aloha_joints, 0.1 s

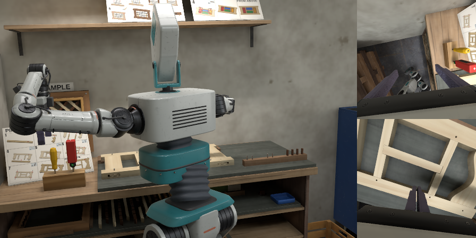R joints 74 58 -72 122 -94 98 78, 377 -237 114, -1 0 -100, -26 -97 1, 5. L joints 151 81 -119 110 -70 115 -87, 330 419 306, 0 0 -100, 88 -47 0, 128. Torso joints 333. Base. Camera -1072 835 620, 78 -60 -19, -62 -79 -4
[2.627, 1.410, -2.083, 1.927, -1.225, 2.010, -1.511, 1.00, 1.295, 1.005, -1.265, 2.132, -1.649, 1.716, 1.358, 0.04, 0.333, 0.000, 0.000, 0.000]

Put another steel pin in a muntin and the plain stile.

[2.628, 1.409, -2.082, 1.924, -1.223, 2.011, -1.512, 1.00, 1.323, 0.782, -1.299, 2.046, -1.675, 1.741, 1.464, 0.00, 0.332, 0.000, 0.000, 0.000]
